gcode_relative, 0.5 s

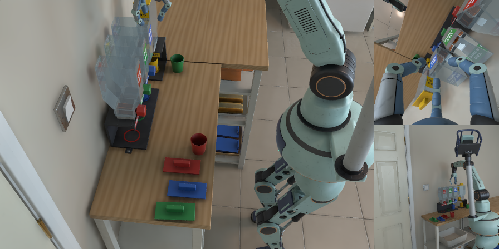R 539 -128 1226, 4 -1 -100, 100 1 4, 53, tips 0 -33 147, 30 17 146, -30 17 146. Base. Camera 317 843 1878, 7 -64 -76, -99 -10 -1

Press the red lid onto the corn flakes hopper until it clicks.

G91 G1 X-50.3 Y78.4 Z-58.9 A0.1 B0.2 C0.0 S32.4
M100 (thumb) 0.0 3.7 -0.5
M100 (index) -4.5 -2.1 -0.5
M100 (middle) 4.5 -2.4 -0.5
